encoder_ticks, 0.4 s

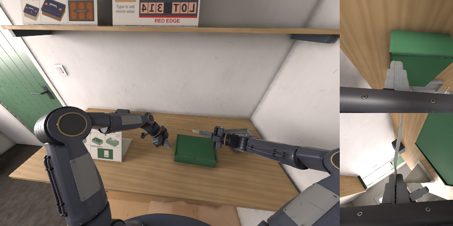R joints 38 36 29 104 -115 -46 -17, 542 -126 1046, 45 86 -23, -50 3 -87, 0. L joints 1 32 12 99 9 48 -90, 469 60 990, -2 -55 -83, 100 -7 2, 0. Torso joints 523. Base. Camera 59 22 1556, 79 7 -61, 10 -100 1
2483,2455,2376,3232,736,1525,1852,0,2055,2417,2188,3174,2145,2596,1023,0,523,0,0,2048

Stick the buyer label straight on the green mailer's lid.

2547,2448,2387,3307,748,1515,1775,0,1948,2569,2155,2926,2091,2675,1131,1,524,0,0,2048
